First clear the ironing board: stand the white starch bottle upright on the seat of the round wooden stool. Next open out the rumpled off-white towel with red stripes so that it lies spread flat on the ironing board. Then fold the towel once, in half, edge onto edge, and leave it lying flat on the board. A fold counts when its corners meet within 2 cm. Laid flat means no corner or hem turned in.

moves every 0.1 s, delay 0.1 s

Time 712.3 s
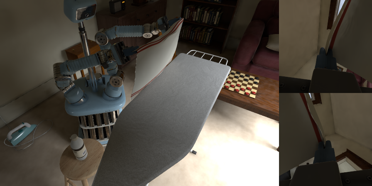C542 R498589418575456450464410524002e383649464 L560589514582456462540590481002e434628544

hold
hold
hold
hold
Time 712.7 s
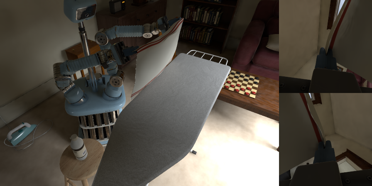C542 R498589418575456450464410524002e383649464 L560589514582456462540590481002e434628544

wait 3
R504504497 L503504498
R509510494 L509510494
R514515490 L514515490
R515515490 L515516490500500500500
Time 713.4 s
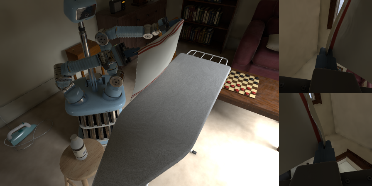C542 R501593416575456450464410524002e386651463 L564593512582456462540590482002e437628542

R516516488500500500500 L516517489500500501500
R519518488501500501500 L519519487
R520521486 L520521485501500502500
R520523487501500502500 L521522486501500502500
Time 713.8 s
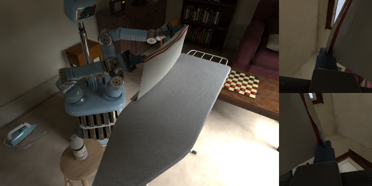C542 R509600411576458450465409523002e394657462 L572601506582458462538591482002e443626538

R518524487501501502500 L518523487501500502500
R517526489502501503500 L518527487501500503500
R515530489502500503500 L518530488502500503500
R513531491502500503500 L517530489502500503500
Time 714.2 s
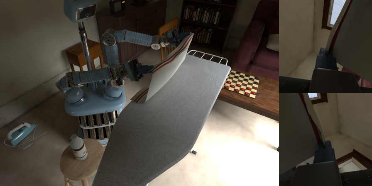C542 R515610406577461449468408522002e401663462 L578610502584461461535592483002e451626536

R512532491503500503500 L516531489502500504500
R512531492503500503500 L515531489502500504500
R510527493502500503500 L514528491502500504500
R508523494502500503500 L511523492502500503500
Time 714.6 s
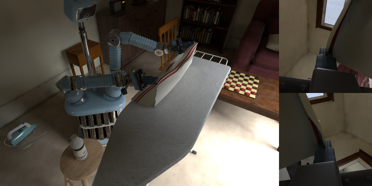C542 R521624402578467447473406518002e404668460 L586625497586468460529595486002e459626535

R504513497 L506513496
R501504499
hold
hold
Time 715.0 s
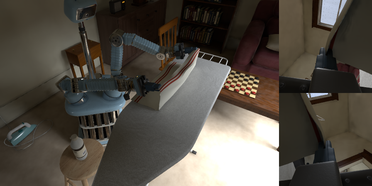C542 R523628401579469447474405517002e405670460 L588628496586469460528595487002e461626535

hold
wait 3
R498498502 L498498502500500501500
R493500505502500503500 L493501505501500504500
R487503509504500507500 L487504508503500507500e482499499
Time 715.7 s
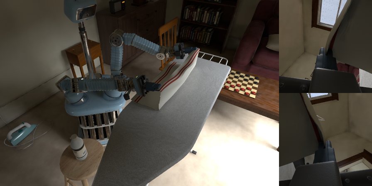C542 R522628402580472447476404516002e404668459 L587629496587473460525596488002e460626535

R480507513507500511500 L479507513506500511500
R476512515509500513500 L474510516507500514500
R473514517511500515500e465463511 L471512519508500516500
R472515517511500516500e468467514 L471513519508500517500
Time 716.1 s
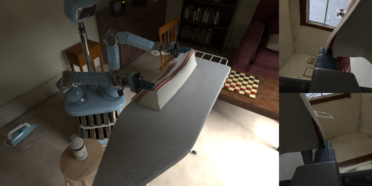C542 R514632407583489445491401506002e390655461 L578633501590490458509599496002e447626539

R476515516510500514500 L476513517507500515500
R481515514508500511500 L481513515506500513500
R483515512508500510500 L483513512505500511500
R482518513508500511500 L482517513506500511500
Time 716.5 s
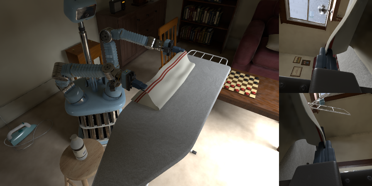C542 R505639412583511445509401494002e381647465 L569640508590511458489599504002e442630560

R479524515509500513500 L479524515507500513500
R478528515510500513500 L478529514507500515500
R480527514509500512500 L479528512507500514500
R484524510507500510500 L483524509506500511500
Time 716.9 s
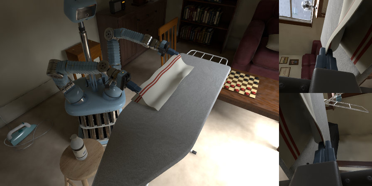C542 R498649417580529446524404484002e374644465 L562649512587529460474596512002e446640582

R488519508505500508500 L488519507504500508500
R491517506504500506500 L491516506503500507500
R492515506504500505500 L492515505503500506500
R494511505 L493511504
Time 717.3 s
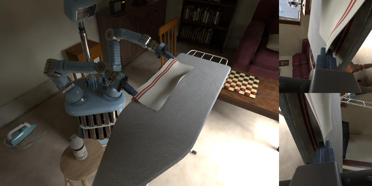C542 R494657420576540449533408478002e371643465 L558658515583540462464592517002e446643586

L496505502
hold
L499498500500500501500
L499498500
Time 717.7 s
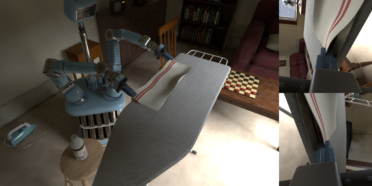C542 R493658420576540449533408478002e371643465 L557659515583541462463591517002e446643586

hold
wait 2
R499498501500500500518 L499497501500500499518
R499497501 L499496501
R499495501 L498495501
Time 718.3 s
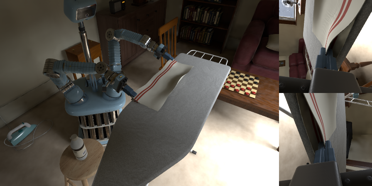C542 R493658420576540449533408478012e371643465 L557658515583541462463591517012e446643586

R498494501 L498494501
R495494503 L495494504
R490495506 L491495506
R485497510 L485497510
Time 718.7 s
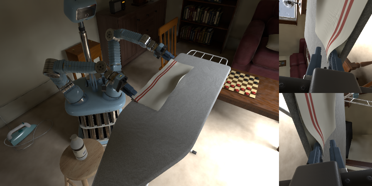C542 R492657421576540449533408478020e369642466 L556657516583541462463591517020e445644588

R481497513 L481497513
R477494516 L477494517
R474490519 L474490518
R471483521 L470483520
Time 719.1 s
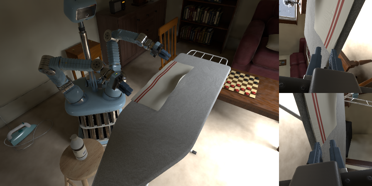C542 R483655426576540449533408478020e360638471 L547655521583540462463592517020e438650593

R469477522e472490517 L469478521
R469474521e472491517 L469473521
R472474518e476492518 L473474519
R480479514 L479479514
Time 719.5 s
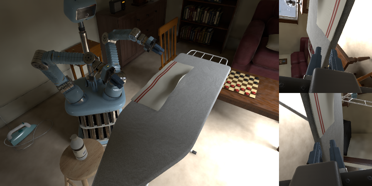C542 R473647433576540449533408478020e349634478 L537648528583540462463592517020e433658599

R486486510 L486486510
R492493505 L493492505
hold
L499498500
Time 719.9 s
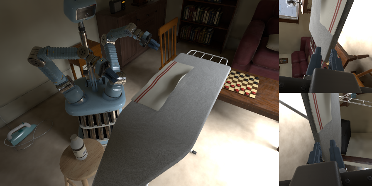C542 R468643437576540449533408478020e346633481 L532643532583540462463591517020e432659600

R500499500
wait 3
L500499500
R500498499
hold
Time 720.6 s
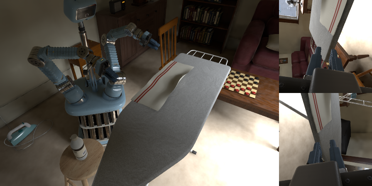C542 R468643436576540449533408478020e346633481 L532643531583541462463591517020e432659600

L500498500
R499499501
hold
R499499500500500500540 L499499501500500500540
R499498500500500500540 L499499501500500500540
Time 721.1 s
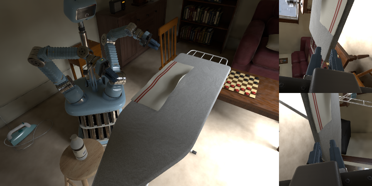C542 R468643436576540449534408478026e346633481 L532643531583541462463591517028e432659600

R499498500500500500540 L499499500500500500540
R499498501500500500540 L499498500500500500540
R500499501500500500540 L499498500500500500537
hold
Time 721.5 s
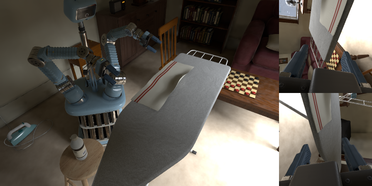C542 R468643436576540449534408478083e346633481 L532643531583541462463591517086e432659600

hold
R499499500
hold
hold
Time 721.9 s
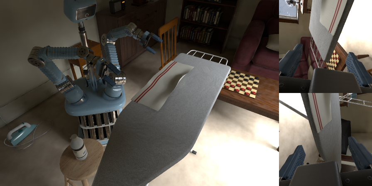C542 R468643436576540449534409478094e346633481 L532643531583541462463591517094e432659600

hold
hold
hold
hold
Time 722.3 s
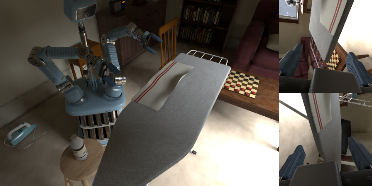C542 R468643436576540449534409478094e346633481 L532643531583541462463591517094e432659600

hold
hold
hold
hold
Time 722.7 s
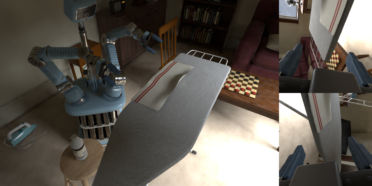C542 R468643436576540449534409478094e346633481 L532643531583541462463591517094e432659600

done
